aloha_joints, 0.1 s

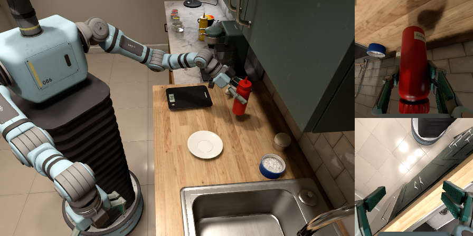R joints 70 0 45 0 -115 0, 553 -212 1067, 0 0 -100, 0 100 0, 120. L joints 30 43 83 28 -61 13, 574 511 1074, 78 26 -57, -31 95 0, 55. Torso joints 429. Camera 870 -276 1730, -46 54 -71, 76 65 0
[0.527, 0.748, 1.446, 0.491, -1.068, 0.233, 0.46, 1.216, 0.000, 0.793, 0.000, -2.010, 0.001, 1.00, 0.429]

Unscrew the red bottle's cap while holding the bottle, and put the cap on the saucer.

[0.526, 0.750, 1.451, 0.491, -1.070, 0.235, 0.38, 1.214, 0.001, 0.798, 0.001, -2.013, 0.000, 1.00, 0.429]
